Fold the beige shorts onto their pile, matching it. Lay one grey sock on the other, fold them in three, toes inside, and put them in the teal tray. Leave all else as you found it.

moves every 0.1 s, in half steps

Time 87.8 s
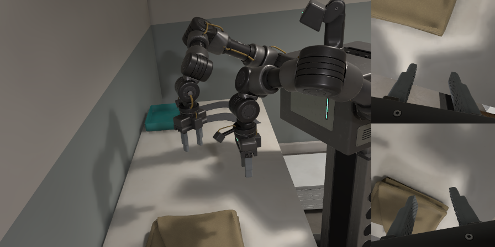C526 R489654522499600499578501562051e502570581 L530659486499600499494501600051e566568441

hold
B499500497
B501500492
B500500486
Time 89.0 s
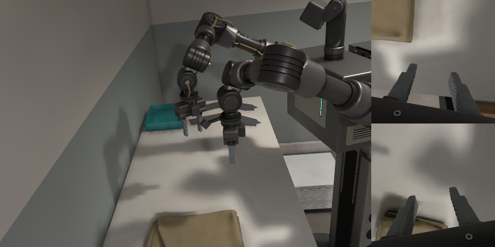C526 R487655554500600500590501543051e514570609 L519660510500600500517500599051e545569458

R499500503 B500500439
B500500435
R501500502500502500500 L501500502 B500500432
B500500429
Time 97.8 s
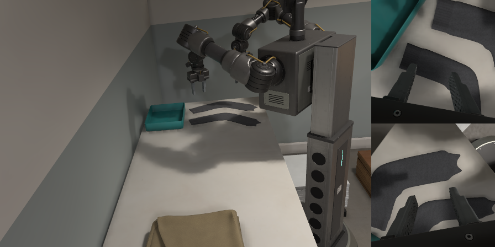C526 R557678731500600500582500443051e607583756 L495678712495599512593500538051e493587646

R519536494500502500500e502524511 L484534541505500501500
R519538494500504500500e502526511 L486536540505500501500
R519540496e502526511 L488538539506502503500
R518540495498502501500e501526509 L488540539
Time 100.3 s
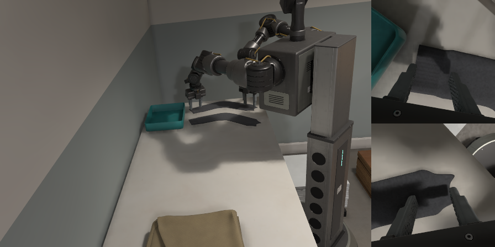C526 R567711727500600500579500439051e604607761 L488710738491597523593500536051e510623665

R500516500500500500500 L500516500
L498508501
R500502500
hold
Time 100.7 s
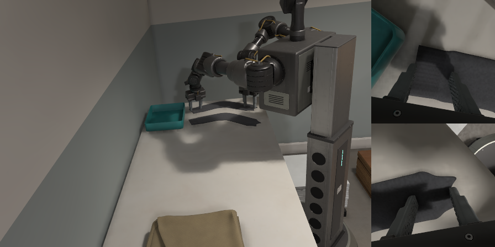C526 R567713727500600500579500439051e603609761 L488713738491597523593500536051e511625665

hold
hold
R500502500 L500502500
R500504500 L500504500
R500504500 L502506499
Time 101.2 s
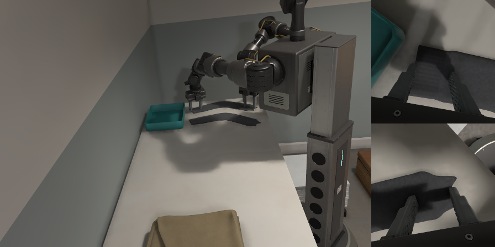C526 R567714727500600500579500439051e603610761 L488713738491597523593500536051e511625665

R500504500 L500506500
R502506499 L500508500
R502506499 L500506500500500500497
R500506500500500500497 L502508499
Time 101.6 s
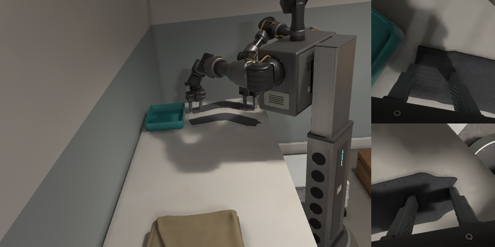C526 R567715727500600500579500439051e603611761 L488714738491597523593500536048e511626665

R498506501500500500492 L502508499500500500496
R498506501 L503506501
R497506502499500498496 L504506502499500498494
L505508501
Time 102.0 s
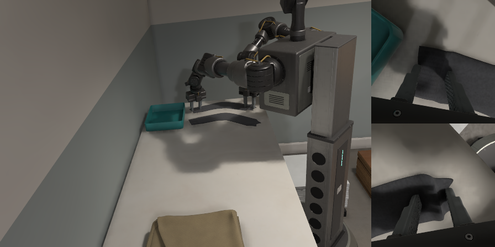C526 R567715727500600501579501439039e603611761 L488714739491597523593500536038e512626666

R498506504499500498495 L505508501499500498495
R496506505 L505506501
R496504505499500498495 L504506502500500500495
R494506506 L506508503
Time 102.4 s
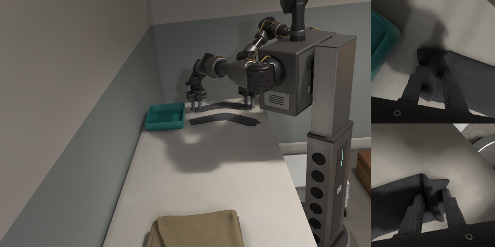C526 R566715728500600500579500439029e603611761 L489714739491597523593500536029e512626666

R495506503500500500495 L506508503499500498494
R495506503 L506506503
R498504504499500498495 L505506501500500500496
R496506505 L506506503
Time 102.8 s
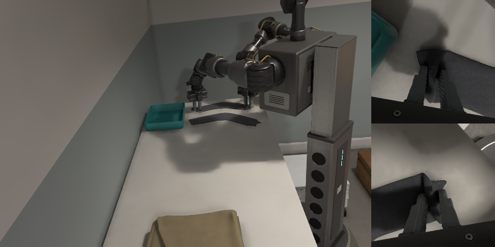C526 R565715728500600501579500439019e603611761 L490714739491597522593501536019e513626666

R495506503500500500494 L505506501499500498494
R495506503 L506508503
R498506504499500498496 L506508503500500500496
R496506505 L506506503
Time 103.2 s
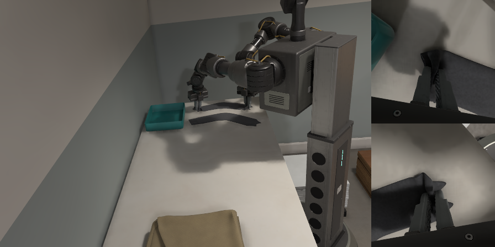C526 R564715729500600501579501439009e602611761 L491714740491597522593501536009e514626667

R496506505499500498497 L503506501499500498497
R496506505 L505508501
R496506505 L505508501
R496506505 L506506503
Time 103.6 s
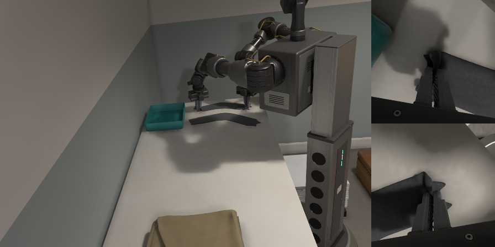C526 R563715729500600500579500439004e602611761 L492714740491597522593500536005e515627667

R496506505 L505508501
hold
R497506502 L503508501
hold
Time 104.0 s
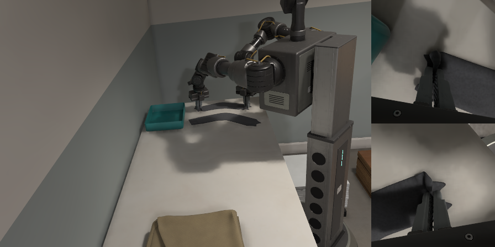C526 R563715730500600500579500439004e602611761 L492714740491597522593501536005e515627667

hold
hold
R500498500 L502500499
R499490498 L502494496499502498500
R499480494 L500484496
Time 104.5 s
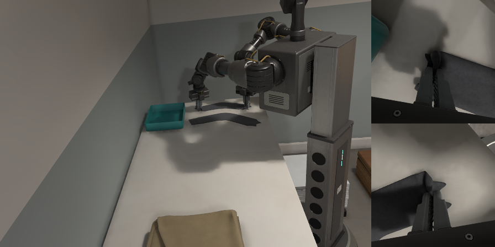C526 R563714730500600500579500439004e602610761 L493714740491597522593500536005e514626667

R498470489 L499474491
R498464485501502502500 L502468487500502500500
R498466480 L499468487499502498500
R498470480 L501472486
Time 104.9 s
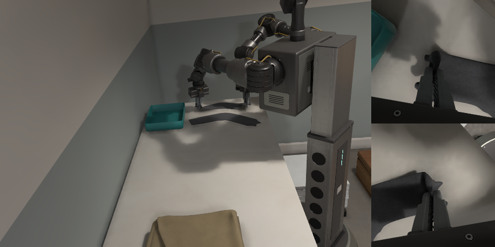C526 R562707727500600501578501438004e602605760 L493707738492597522594500535005e509619665

R496472481498502501500 L500474484497502499500
R496474477 L501474481497504499500
R498476473499502498500 L500474479496504498500
R496476470 L502476476
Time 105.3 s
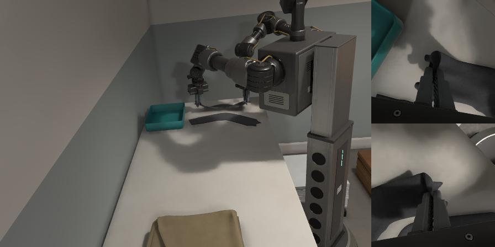C526 R562702723499600500578500437004e600601758 L493702735493598520594500533005e505613662

R495478468500502500500 L500478472497502499500
R496482465500504500500e478480482 L501480469496504498500
R497484463 L501482469496504498500
R495488464500502500500 L503486468496502498500
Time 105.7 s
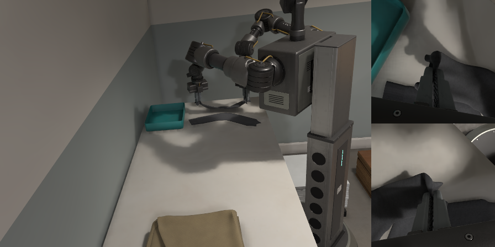C526 R561697716500600500576500436004e595597755 L493698729495598518595499531005e499607657

R495494464500502500500 L501492469495502499500
R495498464500502500500 L500498468495504499500
R497502463499504498500 L502502467
R496504461 L501504465497504499500
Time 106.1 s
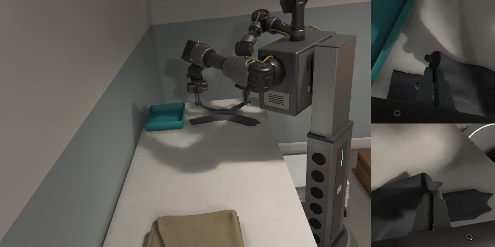C526 R560696707500600500575500434004e589597751 L493696721496599515596500529005e494605653

R495506459500502500500 L501506465495504499500
R496506461500502500500 L502506467495504499500
R496508465498504501500 L503508468496504498500
R496512470 L501512474496502498500
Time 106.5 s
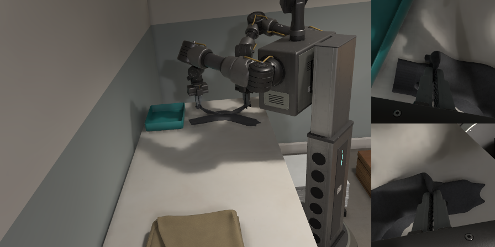C526 R558698699500600500574500432004e583599746 L493698714497599512597499526005e490604649

R496516470500502500500 L501516474497502499500
R496520470 L501522474497502499500
R496524470500502500500 L500524477497502499500
R497526474 L501526481496502500500
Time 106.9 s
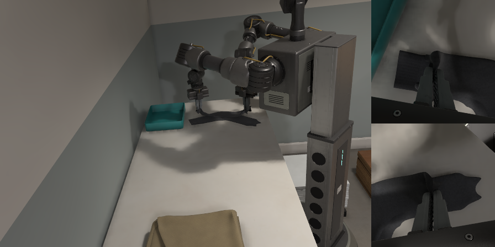C526 R558702692500600500573500431004e578603741 L493702708498599510597499524005e487606646

R499526478500502500500 L502526483497502499500
R500520484 L502520487497502499500
R498516489e489508488 L499514491
R499508494 L500508496
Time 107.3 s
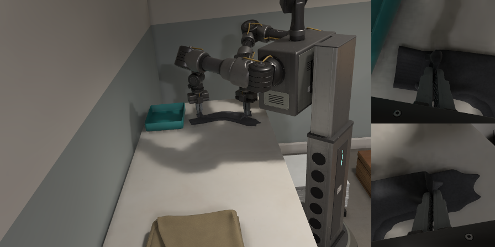C526 R557707688500600500572500431004e574607738 L493707706498600508597500523005e487609646

hold
L502500499
hold
hold
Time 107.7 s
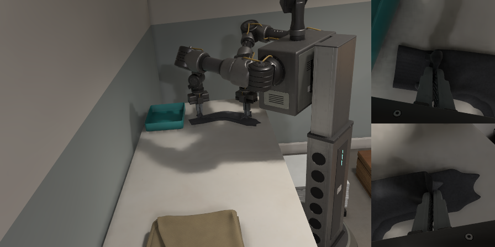C526 R557707688500600500572500431004e574607738 L493707705498600508597500523005e486609646

R501504497500502500500 L501504497
R499508494 L499508494499502498500
R499510491 L499510491497502499500
R498510489 L499510491
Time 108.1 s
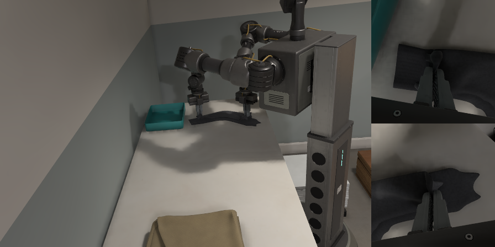C526 R557708687500600500571500430004e573608737 L493708705499600508597499522005e486610646

R500512488 L502510492497500499500
R500512488500502500500 L501510490497500499500
R498512489 L499510491497502499500
R498512489 L499510491497502499500
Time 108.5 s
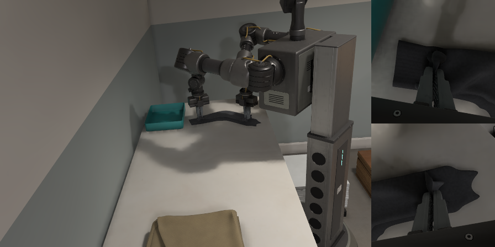C526 R557711685500600500571500429004e571611735 L493711702499600506598500522005e486611645

R499510491 L500510493497500499500
R500508493 L502510492497500499500
R500504496500502500500
hold
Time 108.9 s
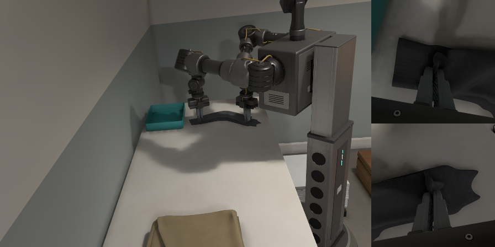C526 R557713683500600500570500429004e570613734 L493713701500600504598499522005e486612645

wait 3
L500500500
R500502500 L500502500
hold
R502502499 L500502500
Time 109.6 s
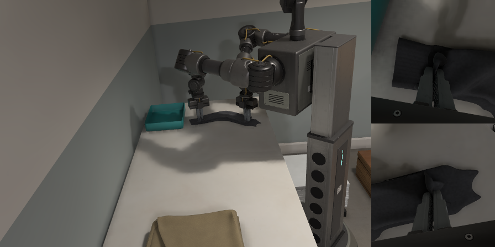C526 R557713683500600500570500429004e570613734 L493713701500600504598500522005e486612646

hold
R502502499500500500506 L500502500500500500505
R501502497 L497502499
R502500496500500500511 L495500499500500500510
R504500495 L494500497
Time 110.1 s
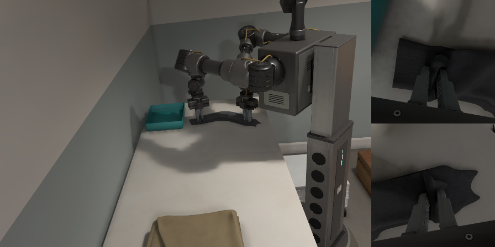C526 R557713683500600500570500429015e570613733 L493713701500600504598499522015e486613645

R504498495500500500506 L495500499500500500506
R506500494 L495500499
R506500494500500500505 L495500499500500500505
R505502497 L493500500
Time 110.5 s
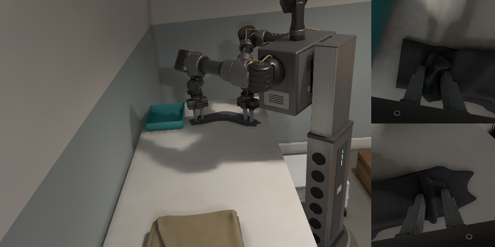C526 R558713682500600500570500429026e569614733 L492713700500600504598499522025e485613645

R504502495500500500505 L493502500500500500505
R504502495 L495502499
R504500495500500500506 L495502499500500500505
R504500495 L495502499
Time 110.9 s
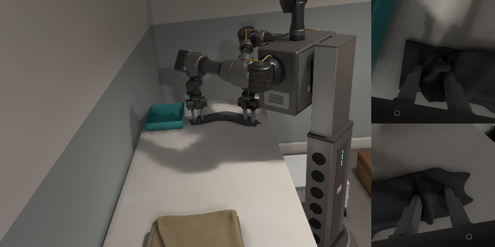C526 R559714681500600500570500429037e569614732 L490714700500600504598499522035e485613645

R506502494500500500505 L495502499500500500506
R506502494 L492500498
R504502495500500500505 L492502498500500500505
R504502495
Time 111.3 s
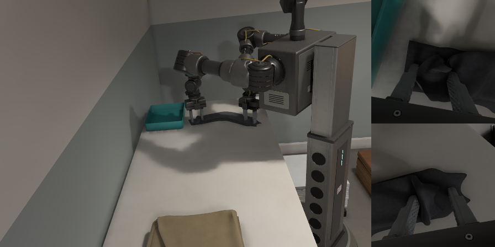C526 R560714680500600500570500429047e568615731 L489714700500600504598499522046e485613644

R505502497500500500506 L495502499500500500505
R505502497 L493500500
R504502495500500500505 L493500500500500500506
R504500495 L495502499
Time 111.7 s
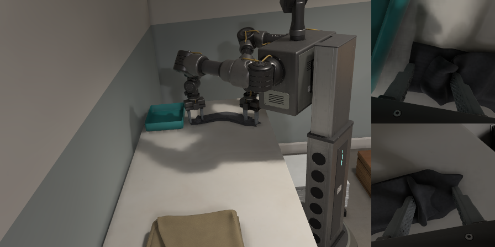C526 R561714679500600500570500429058e568615731 L488714700500600504598499522057e484613644

R504500495 L495502499
R503502498
R502502499
hold
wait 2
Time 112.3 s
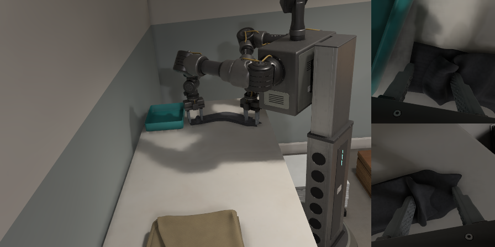C526 R561714678499600500570501429058e567615730 L487714700500600504598499522057e484613644

R500488500499498498500 L500488500499500503500
R500476500499498498492 L500476500498500504497
R496472505 L505470501499500503500
R491476512500500500478 L510474501500500500487
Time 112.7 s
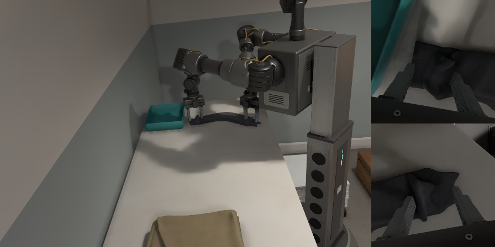C526 R561711678500600500571500429058e568612731 L487711700499600503598501522057e484610644

R482484517 L516480504500500500500
R477492520500500500485 L522488506500500500492
R480498518 L519496505
R489500513 L513502502
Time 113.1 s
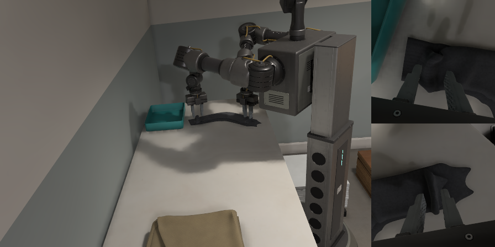C526 R557708682500600500571500429025e570609734 L491707701499600503598501522036e485608644

R496506505 L507508500
R498512501 L503514501
R500516500 L500520500
R500516500 L500522500
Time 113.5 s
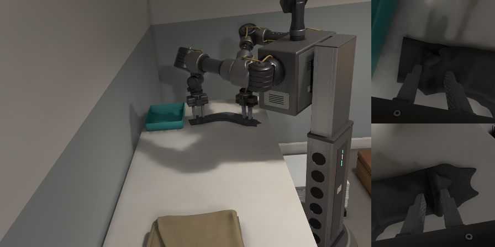C526 R556710683500600500571500429025e570611734 L492710701499600503598501522036e486610645

R500516500 L500518500
R500514500 L500514500
hold
hold
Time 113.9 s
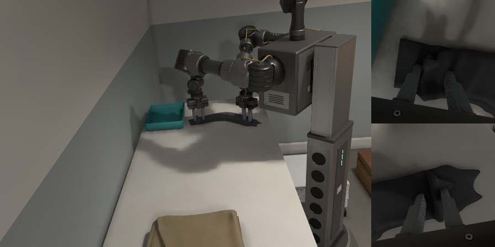C526 R556713683500600500571500429025e570614734 L492713701499600503598501522036e486613646

hold
L500500500
R500502500 L500502500
hold
R502502499 L500502500
